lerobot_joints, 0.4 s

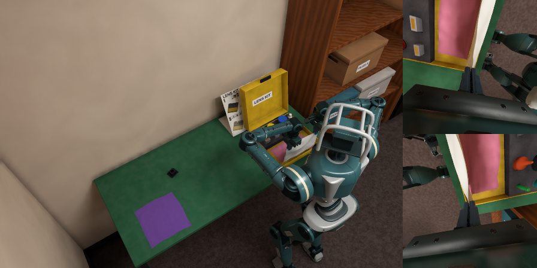R joints 84 65 -82 131 90 -93 -24, 340 -235 166, 0 0 -100, 100 0 0, 2. L joints 97 9 -97 108 95 -83 8, 339 -34 158, 0 1 -100, -100 -1 0, 2. Torso joints 433. Base. Camera -488 932 1764, 58 -28 -77, -51 -86 -7
{"right_j1.pos": 84.0, "right_j2.pos": 64.8, "right_j3.pos": -82.1, "right_j4.pos": 130.9, "right_j5.pos": 89.6, "right_j6.pos": -93.4, "right_j7.pos": -24.2, "right_grip.pos": 2, "left_j1.pos": 97.1, "left_j2.pos": 9.5, "left_j3.pos": -97.1, "left_j4.pos": 107.6, "left_j5.pos": 94.9, "left_j6.pos": -83.0, "left_j7.pos": 7.9, "left_grip.pos": 2, "t1.pos": 433.3, "forward.pos": 0.0, "left.pos": 0.0, "turn_left.pos": 0.0}

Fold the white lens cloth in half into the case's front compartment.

{"right_j1.pos": 81.3, "right_j2.pos": 65.1, "right_j3.pos": -83.7, "right_j4.pos": 131.4, "right_j5.pos": 86.2, "right_j6.pos": -91.1, "right_j7.pos": -24.1, "right_grip.pos": 1, "left_j1.pos": 95.2, "left_j2.pos": 9.2, "left_j3.pos": -99.3, "left_j4.pos": 108.1, "left_j5.pos": 92.3, "left_j6.pos": -81.1, "left_j7.pos": 8.8, "left_grip.pos": 2, "t1.pos": 434.4, "forward.pos": 0.0, "left.pos": 0.1, "turn_left.pos": 0.0}
